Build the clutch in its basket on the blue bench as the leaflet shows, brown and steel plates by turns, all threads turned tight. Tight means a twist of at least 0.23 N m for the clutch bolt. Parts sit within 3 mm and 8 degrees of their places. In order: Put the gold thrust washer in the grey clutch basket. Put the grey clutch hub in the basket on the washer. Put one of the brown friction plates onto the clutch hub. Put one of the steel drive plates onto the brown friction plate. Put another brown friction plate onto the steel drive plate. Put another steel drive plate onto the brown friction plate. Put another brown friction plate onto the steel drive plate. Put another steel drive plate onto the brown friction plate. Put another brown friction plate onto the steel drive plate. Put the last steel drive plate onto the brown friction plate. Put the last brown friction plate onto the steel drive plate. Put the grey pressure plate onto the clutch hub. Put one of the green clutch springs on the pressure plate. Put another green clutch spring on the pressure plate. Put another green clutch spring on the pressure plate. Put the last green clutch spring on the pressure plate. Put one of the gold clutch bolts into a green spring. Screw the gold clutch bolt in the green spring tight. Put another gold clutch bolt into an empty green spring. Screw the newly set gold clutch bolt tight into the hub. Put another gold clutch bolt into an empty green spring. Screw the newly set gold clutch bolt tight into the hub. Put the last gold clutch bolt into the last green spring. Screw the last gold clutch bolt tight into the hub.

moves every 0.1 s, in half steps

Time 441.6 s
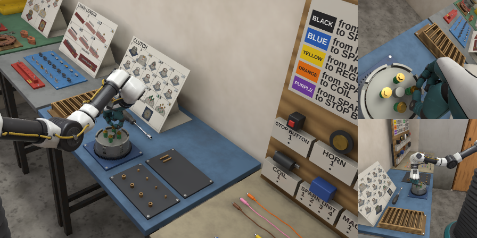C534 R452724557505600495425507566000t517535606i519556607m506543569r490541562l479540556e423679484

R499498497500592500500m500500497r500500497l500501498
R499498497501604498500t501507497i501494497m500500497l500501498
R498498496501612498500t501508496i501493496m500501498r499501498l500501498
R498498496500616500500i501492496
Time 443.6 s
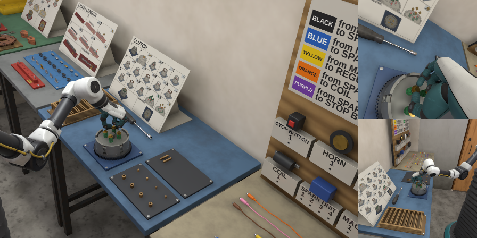C534 R452724555494600496589507544006t518532606i518560608m506545563r490543556l478542551e397697479

R501496503501378498500m500499505r500499502l500498504
R499496502500380500500m500498507r500498506l500499503
R498494503502378501500m500499507r500500504l501498505
R496494502501378503500m500500506r500499503
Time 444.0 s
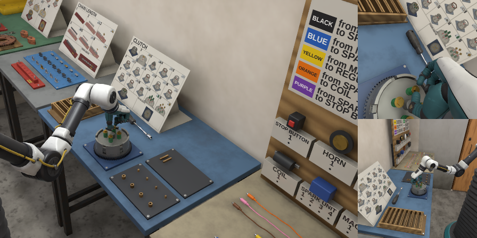C534 R452725556499600492523508597006t518532606i518562608m506543571r490541562l479540556e409699470

R496494502501380503500m500500502r500500502l501499504
R496494502501388503500t500501500i500499500m500500502r500499504l500500503
R494494501502392501500t500505500i500495500
R494494501502392501500
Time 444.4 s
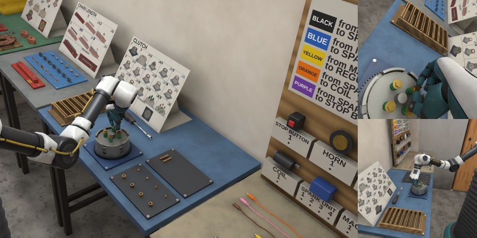C534 R452725557505600494445508583002t518534606i518559608m506543573r490540565l478539560e421689475

R496494500499402502500i501495500m500500501
R494494498499418502500t500498500i501495500
R494496498499432502500t500500499i500497499
R495496497500458500500t500502498i500497498m500500498r500500498l501500498
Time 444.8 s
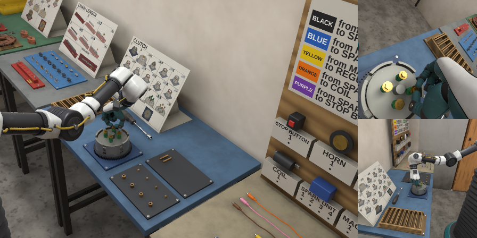C534 R452724557507600497409507540000t518534606i519556608m506543574r490540566l478539560e423673489

R498494496500496500500t500505498i500497498m500500497r500500497
R499496494500534500500m500500497l500500497
R500496496500562500500t501505498i501496498m500500497r500501498
R499496497500576500500t501505498i501495498r500501498l500501498
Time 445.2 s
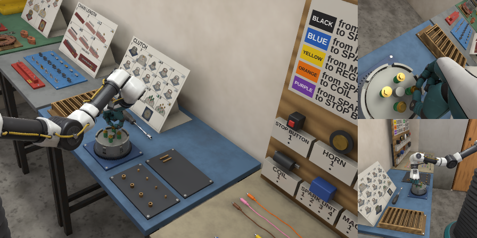C534 R452724557506600495423507564000t517535606i519556608m506543570r490541562l478539556e423679484

R499498497500590500500t501506497i501494497m500500497r500501498
R499498497501602498500t501507497i501493497r500501498l501501498
R499498494501612498500
R498498496500616500500t502508496i502492496m500501498r500500498l500500498
